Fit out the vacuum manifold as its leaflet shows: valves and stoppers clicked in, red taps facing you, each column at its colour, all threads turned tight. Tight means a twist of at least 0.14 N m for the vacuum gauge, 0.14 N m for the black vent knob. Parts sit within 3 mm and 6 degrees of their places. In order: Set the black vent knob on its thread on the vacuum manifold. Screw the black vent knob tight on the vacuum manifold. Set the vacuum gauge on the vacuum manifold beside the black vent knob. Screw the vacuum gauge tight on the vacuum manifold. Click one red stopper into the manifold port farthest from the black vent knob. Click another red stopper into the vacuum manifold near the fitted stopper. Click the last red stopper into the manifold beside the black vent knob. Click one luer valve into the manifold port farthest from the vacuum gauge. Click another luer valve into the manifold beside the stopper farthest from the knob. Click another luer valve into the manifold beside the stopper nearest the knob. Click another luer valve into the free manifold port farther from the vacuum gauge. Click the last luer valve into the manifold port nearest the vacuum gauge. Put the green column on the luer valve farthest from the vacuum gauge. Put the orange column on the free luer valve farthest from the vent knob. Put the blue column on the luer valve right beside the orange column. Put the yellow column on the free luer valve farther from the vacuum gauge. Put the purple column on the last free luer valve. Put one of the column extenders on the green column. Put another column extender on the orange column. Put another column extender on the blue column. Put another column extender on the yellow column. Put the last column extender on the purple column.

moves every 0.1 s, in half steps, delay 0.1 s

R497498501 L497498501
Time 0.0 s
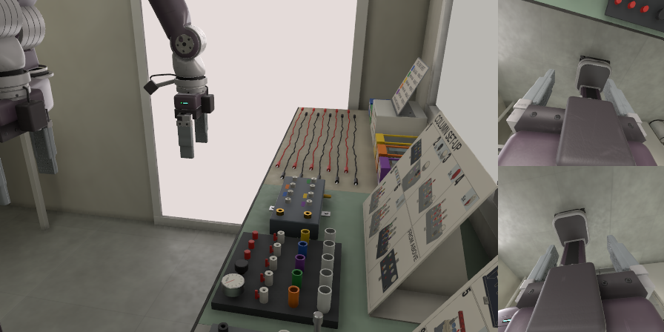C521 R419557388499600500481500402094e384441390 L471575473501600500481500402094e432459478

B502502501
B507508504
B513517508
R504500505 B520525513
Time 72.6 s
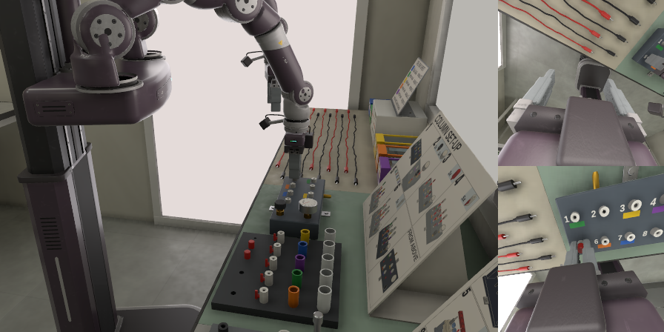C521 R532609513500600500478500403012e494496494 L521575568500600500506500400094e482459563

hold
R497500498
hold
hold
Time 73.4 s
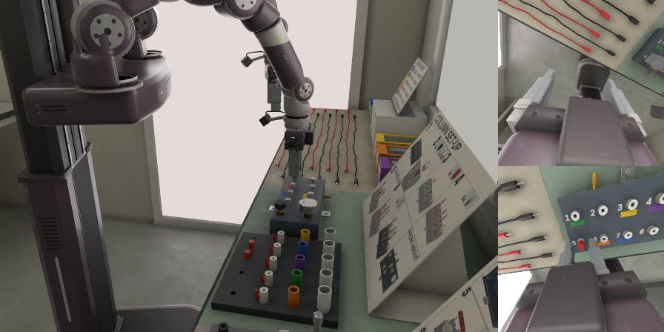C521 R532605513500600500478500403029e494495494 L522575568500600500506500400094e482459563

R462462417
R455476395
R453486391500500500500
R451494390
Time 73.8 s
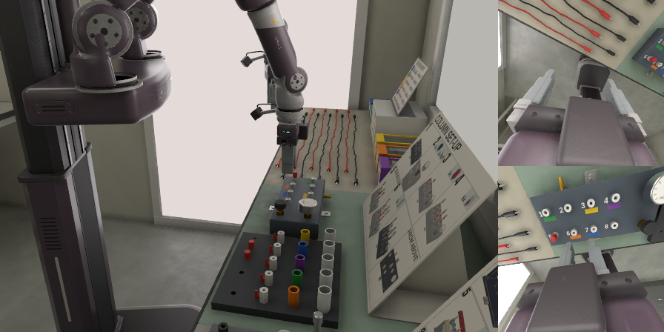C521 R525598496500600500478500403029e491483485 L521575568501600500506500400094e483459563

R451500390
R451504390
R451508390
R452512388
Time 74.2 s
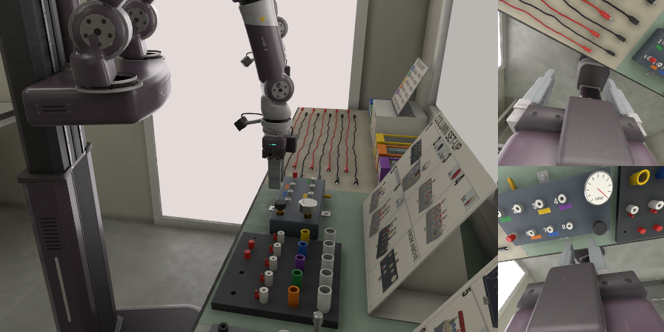C521 R514599471500600501478501402029e489477467 L521575568501600500506500400094e483459563

R452518388
R453526391
R456532398
R462536417
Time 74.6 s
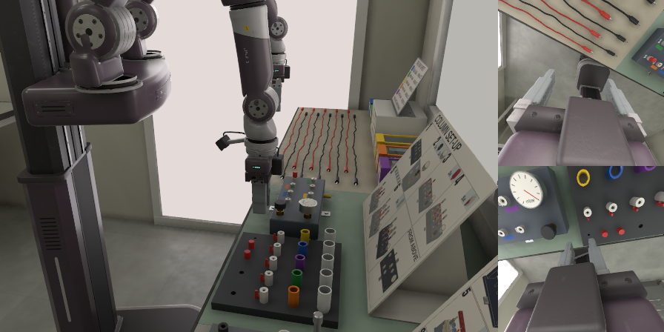C521 R506603451500600501478501402029e489478455 L521575568501600500506500400094e483459563

R471534439
R484522467
hold
R496500499
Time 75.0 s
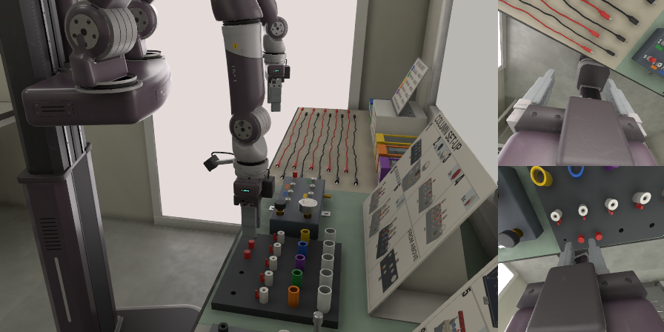C521 R502609441500600501478501403029e487483444 L521575568501600500506500400094e483459563

hold
hold
hold
R498524499
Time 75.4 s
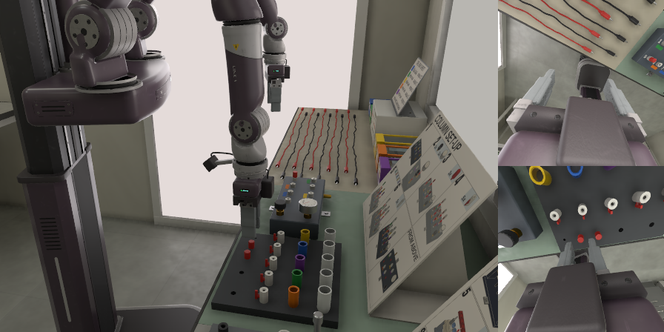C521 R501609441500600501478501403029e488484444 L521575568501600500506500400094e483459563

R499546502
R496546502
R497530501
R498514499
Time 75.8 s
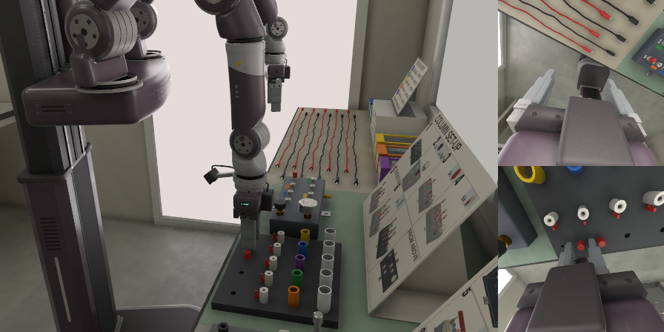C521 R502617441500600501478501403029e490492444 L522575568501600500506500400094e483459563

R497504501
hold
R499498502498500499471
Re499500502
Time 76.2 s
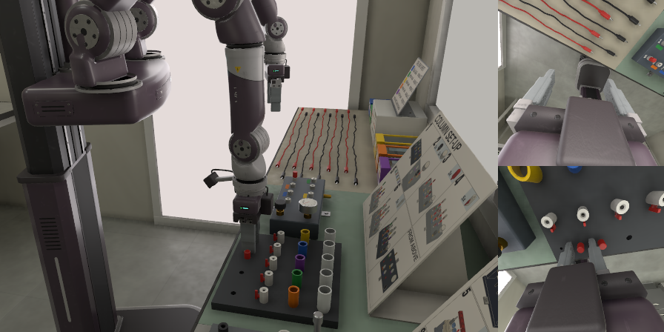C521 R501618441500600500478500403029e490492444 L521575568501600500506500400094e483459563

Re494502501
Re492502502
Re492502502
Re492502502
Re492502502
Re492502502
Re492502502
Re492502502
Re492502502
R497494501
R497474501e491478503
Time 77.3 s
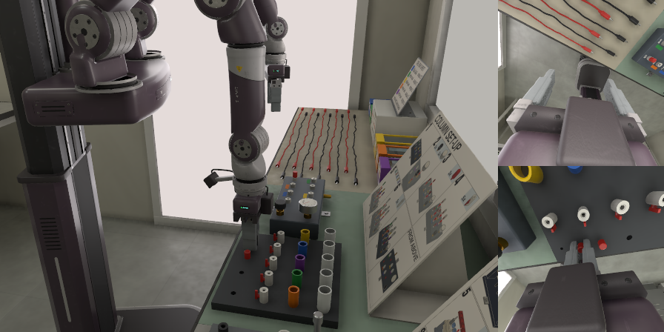C521 R501618441500600500478500403011e490492444 L521575568501600500506500400094e483459563

R502450504e479456510
R518434527e487444530 Le503500499
R538430555
R551438575
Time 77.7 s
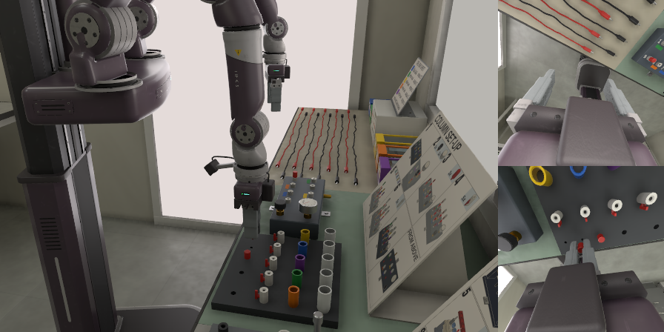C521 R504607444501600499478500403011e488481450 L521575568500600500506500400094e483459563

R557450587
R560464589
R562472590
R563480593
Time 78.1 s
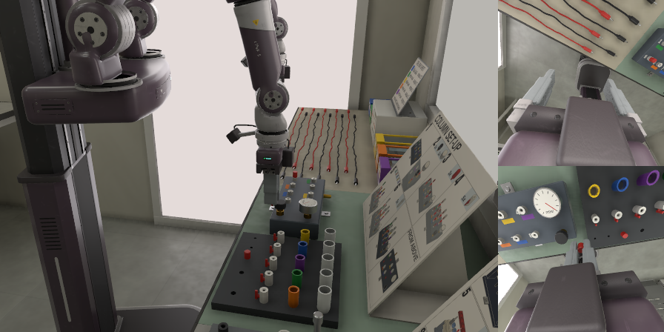C521 R514599459500600499478499403011e489477460 L521575568500600500506500400094e483459563

R563486593504500501500
R563494593
R563502593
R563514593
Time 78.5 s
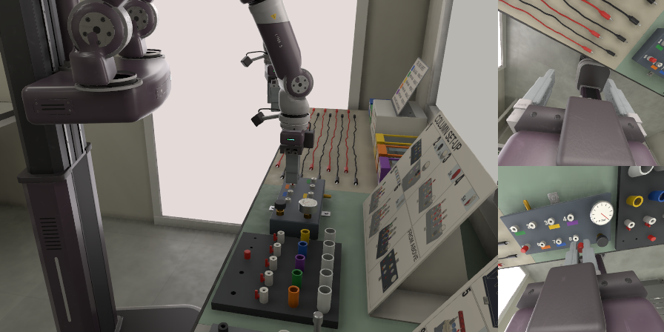C521 R529595480499600500478499403011e493481475 L521575568501600500506500400094e483459563

R560524589
R547530570
R532532548
R515522525
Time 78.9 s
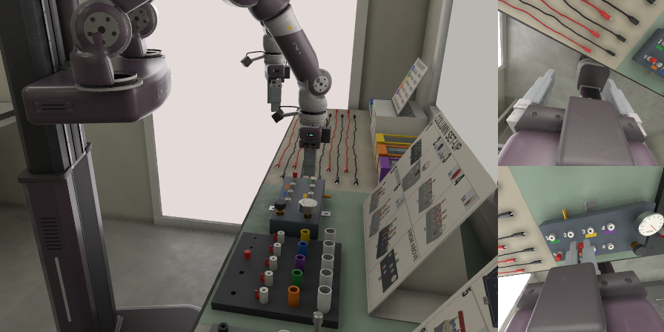C521 R541600497499600499478499403011e498492483 L522575568501600500506500400094e483459563

R503508509
R499500502
hold
R498502499
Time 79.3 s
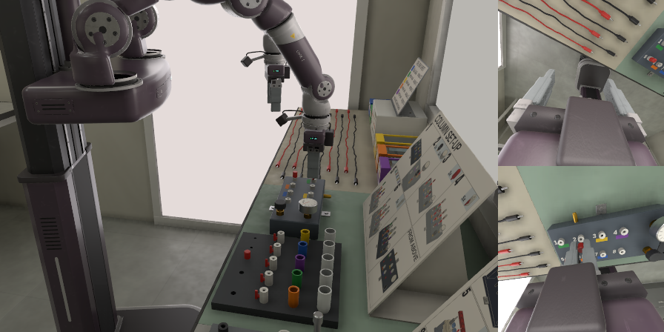C521 R542602499500600500478500403011e498494484 L521575568501600500506500400094e483459563

R498510499
R497518498
R497520498
R497520501
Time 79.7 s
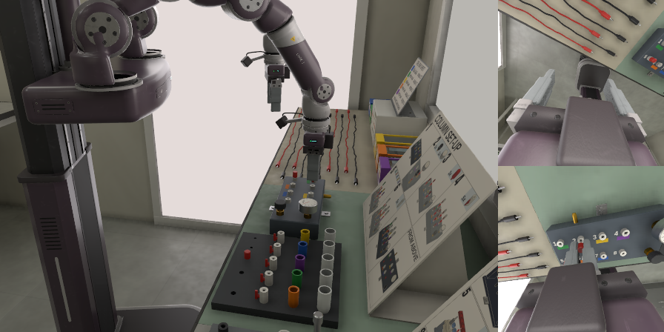C521 R542605499500600500478500403011e499497484 L521575568501600500506500400094e483459563

R497520501
R498522499
R497522498
R497526498
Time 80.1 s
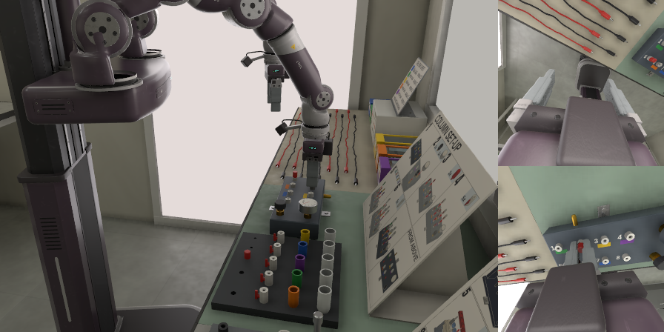C521 R542609499500600500478500403011e499499484 L521575568501600500506500400094e483459563

R497528498
R497526498
R497512498
R497498498
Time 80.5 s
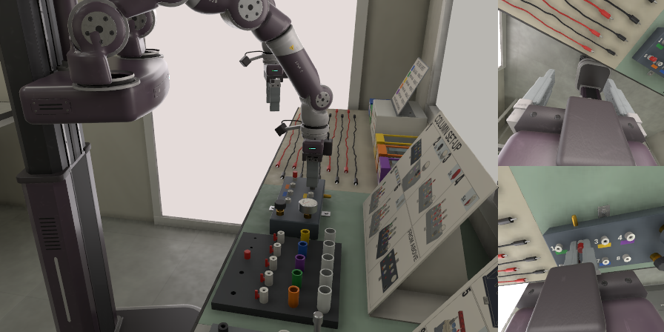C521 R542609499501600500478500403011e499500484 L521575568501600500506500400094e483460563

R497496498
R497494498
hold
hold
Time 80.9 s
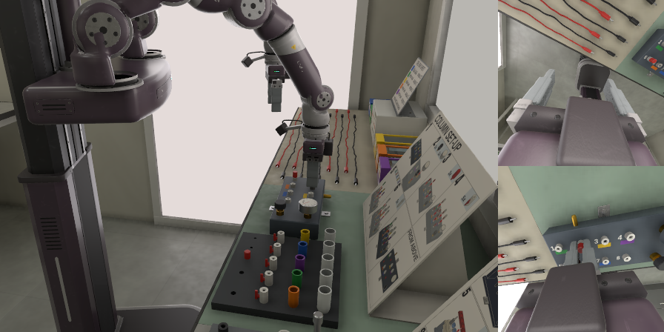C521 R542609499500600500478500403011e499499484 L522575568500600500506500400094e483459563

R497494498500500500518
hold
hold
hold
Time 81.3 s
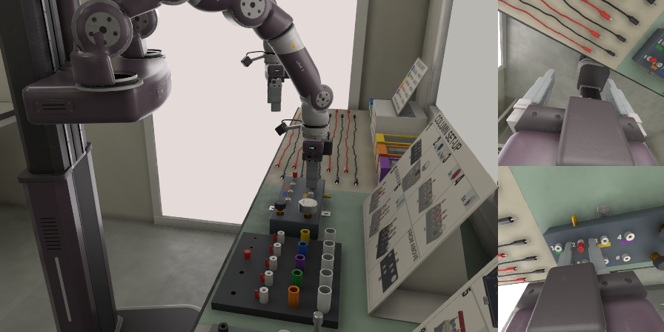C521 R542608499500600500478500403029e499498484 L521575568501600500506500400094e483459563

hold
hold
R500464500
R494434494
R472444459
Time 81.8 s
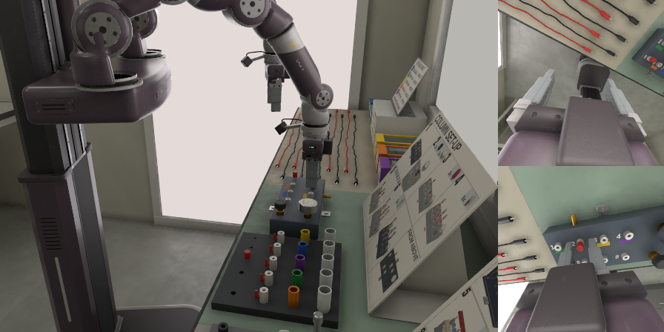C521 R542606499500600500478500403029e499496484 L522575568500600500506500400094e483459563

R447480421
R437496400
R435500396
R434502397
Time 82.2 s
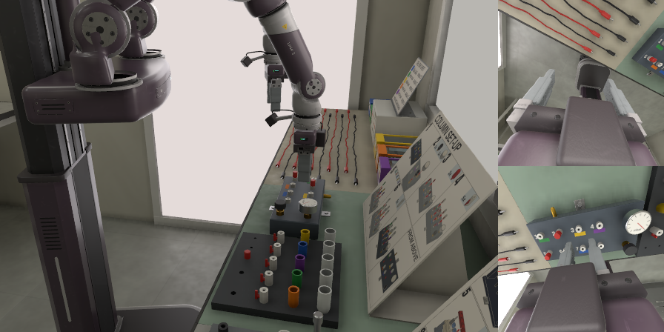C521 R532599483501600501478501403029e494483473 L521575568500600500506500400094e483459563

R433504399497498501500
R433504399
R433506399
R434510397
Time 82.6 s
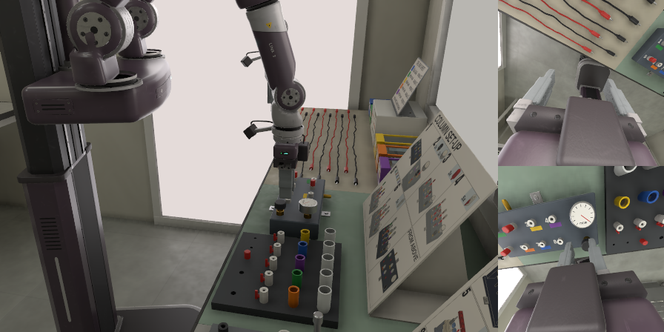C521 R521600465501600501478501402029e492480463 L521575568500600500506500400094e483459563

R434516397
R435520400
R437524404
R446528423
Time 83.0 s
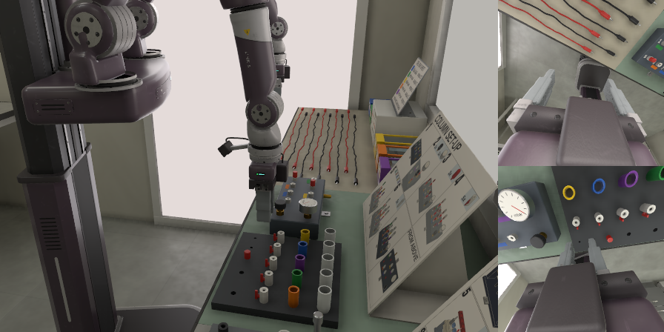C521 R506604442501600501478501402029e487480444 L521575568501600500506500400094e483459563

R460528444
R478518468
hold
R496500499
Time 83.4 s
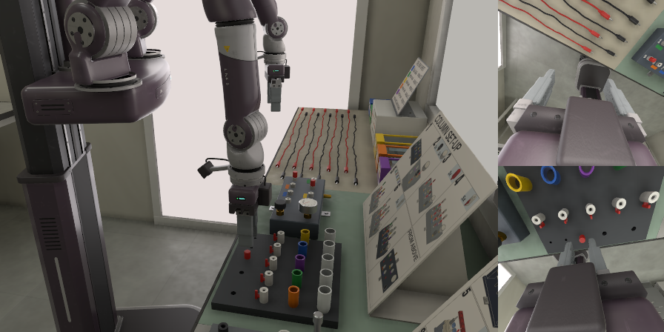C521 R500609431500600501478501402029e485484437 L521575568501600500506500400094e483459563

hold
R497502501
R498524499
R497544501
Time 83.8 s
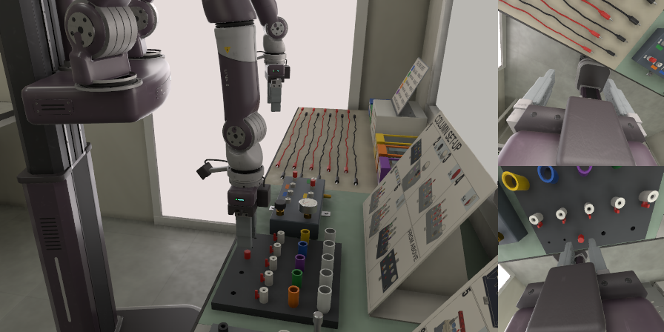C521 R499609432500600500479500402029e486486437 L521575568501600500506500400094e483459563

R497544501
R497530501
R497514501498502499500
hold
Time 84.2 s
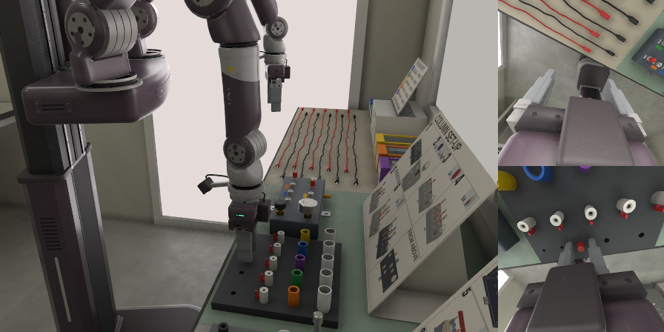C521 R499618431500600500478500402029e488492436 L522575568501600500506500400094e483459563

hold
R499498502500500500471
hold
hold
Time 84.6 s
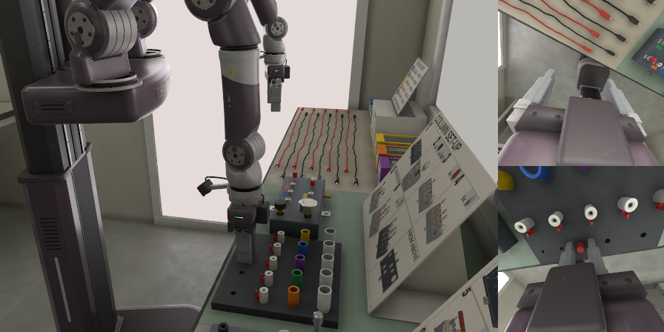C521 R499618432500600500478500403012e488492436 L521575568501600500506500400094e483459563

hold
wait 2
R498474499
R501448506
R516436530
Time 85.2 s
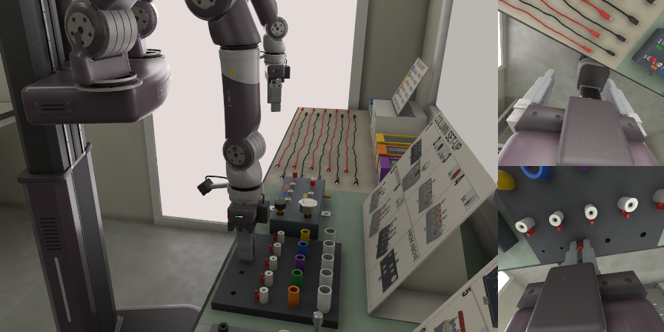C521 R499615431501600500478500403011e487488437 L522575568500600500506500400094e483459563

R528440558
R538448576
R542456584
R544462588
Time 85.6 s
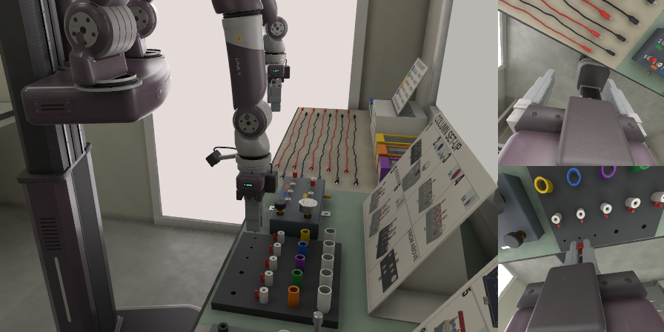C521 R506603443500600499478499403011e488478450 L521575568501600500506500400094e483459563

R543468590
R545476591
R544484592
R545498593
